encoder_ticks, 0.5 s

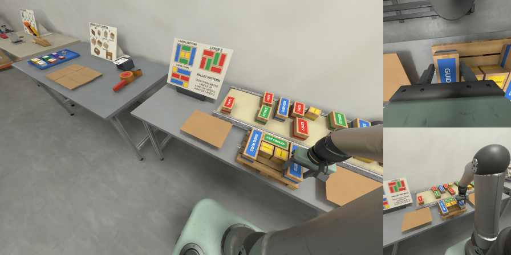R joints -23 6 -39 129 6 46 -19, 384 -84 24, 0 0 -100, 1 100 0, 64. Torso joints 355. Base. Camera -1 188 549, 55 32 -78, 50 -86 0
1781,2114,1603,3519,2111,2574,1836,64,355,0,0,2048

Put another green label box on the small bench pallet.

1771,2066,1607,3486,2067,2643,1880,64,355,0,0,2048
